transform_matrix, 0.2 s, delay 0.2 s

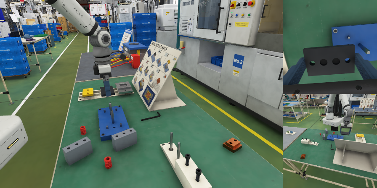R 412 422 108, 1 1 -100, 29 -96 -1, 94. Base. Camera 598 -315 405, -4 91 -40, 100 2 -4
matrix: 0.957 0.289 0.008 0.412 0.289 -0.957 0.010 0.422 0.011 -0.007 -1.000 0.108; gripper: 0.094
base: 0.000 0.000 0.000

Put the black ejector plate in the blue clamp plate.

matrix: 0.957 0.288 0.016 0.439 0.288 -0.958 0.006 0.329 0.016 -0.001 -1.000 0.119; gripper: 0.084
